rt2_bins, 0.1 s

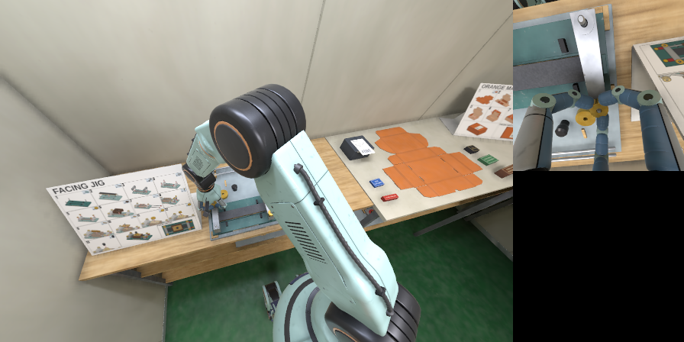R 410 287 68, 1 0 -100, 62 78 1, 17, tips 0 -16 131, 15 0 131, -12 14 131. Base. Camera 44 192 734, 59 -15 -79, -24 -97 0

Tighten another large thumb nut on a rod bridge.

0 128 128 128 128 128 128 251 128 126 129 133 126 131 127 132 131 128 128 128
